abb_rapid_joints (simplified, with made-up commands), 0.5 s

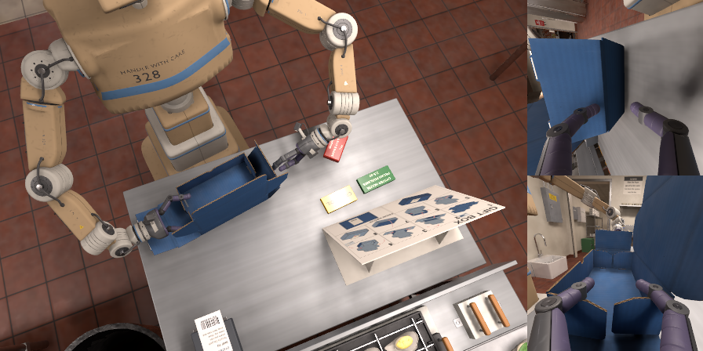R joints 51 34 -72 54 -44 61 108, 424 -123 901, 0 100 -9, 100 0 2, 61, tips 0 -39 146, 0 39 147. L joints 73 47 -101 74 -28 46 42, 434 182 889, 0 -86 -50, -1 50 -86, 44, tips 0 31 146, 0 -30 146. Torso joints 518. Base. Camera 777 -82 2081, -27 16 -95, 48 88 1
T_ROB_R: MoveAbsJ [50.8,34.2,-71.6,54.3,-44.0,61.4,108.1], v10, fine, tool0;
T_ROB_R: g_MoveTo 60.6;
T_ROB_R: Set_thumb [0.0,-38.6,145.6];
T_ROB_R: Set_index [0.0,38.6,146.8];
T_ROB_L: MoveAbsJ [73.2,46.5,-101.3,74.1,-28.4,45.7,41.9], v10, fine, tool0;
T_ROB_L: g_MoveTo 44.2;
T_ROB_L: Set_thumb [0.0,30.7,146.0];
T_ROB_L: Set_index [0.0,-30.1,146.5];
Set_torso [517.8];
Set_base [0.0,0.0,0.0];

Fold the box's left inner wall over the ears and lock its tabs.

T_ROB_R: MoveAbsJ [50.5,33.7,-72.3,53.3,-43.9,62.0,108.2], v20, fine, tool0;
T_ROB_R: g_MoveTo 62.0;
T_ROB_R: Set_thumb [0.0,-38.9,145.8];
T_ROB_R: Set_index [0.0,38.5,146.0];
T_ROB_L: MoveAbsJ [79.4,41.3,-100.9,85.3,-32.4,28.8,52.0], v150, fine, tool0;
T_ROB_L: g_MoveTo 45.0;
T_ROB_L: Set_thumb [0.0,31.3,145.5];
T_ROB_L: Set_index [0.0,-30.4,146.4];
Set_base [0.0,0.1,0.0];
